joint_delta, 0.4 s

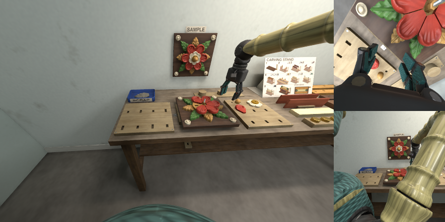R joints 142 19 32 88 -36 -70 72, 805 -154 88, 0 -1 -100, 64 77 -1, 67. Torso joints 414. Camera 133 26 406, 76 24 -60, 30 -96 0

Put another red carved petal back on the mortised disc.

R427575576442397442068500
